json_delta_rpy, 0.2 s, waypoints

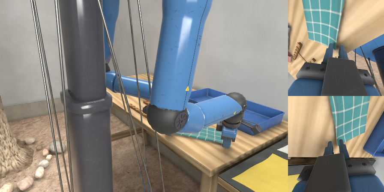R 399 -140 28, 35 25 -90, 75 50 43, 22. L 268 66 25, 37 24 -90, -75 -50 -44, 22. Base. Camera -299 -580 478, 52 79 -32, 84 -55 1

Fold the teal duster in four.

{"right": {"position": {"x": -0.2, "y": 1.0, "z": 8.9}, "rotation": {"roll": -0.8, "pitch": 1.3, "yaw": 0.0}, "grip": 0.27}, "left": {"position": {"x": 0.3, "y": 0.1, "z": 8.9}, "rotation": {"roll": -0.8, "pitch": 1.3, "yaw": 0.0}, "grip": 0.27}}
